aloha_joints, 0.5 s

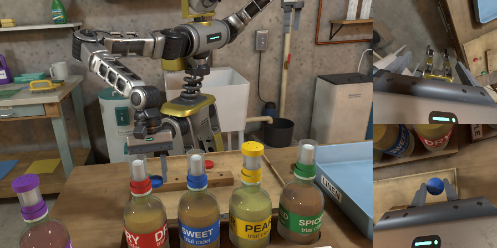R joints 69 111 -92 105 -102 54 47, 274 -601 123, 21 -21 -96, -72 -69 0, 42. L joints 136 33 -105 98 -51 97 -118, 382 128 427, 0 0 -100, 0 -100 0, 110. Torso joints 471. Base. Camera 717 -1050 529, -55 74 -38, 82 57 -5
[2.374, 0.584, -1.828, 1.703, -0.893, 1.697, -2.066, 1.00, 1.205, 1.930, -1.609, 1.828, -1.774, 0.948, 0.814, 0.38, 0.471, 0.000, 0.000, 0.000]

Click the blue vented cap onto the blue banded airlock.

[2.373, 0.584, -1.829, 1.704, -0.894, 1.696, -2.067, 1.00, 1.315, 1.824, -1.304, 1.688, -1.696, 1.350, 0.710, 0.24, 0.471, 0.000, 0.000, 0.000]
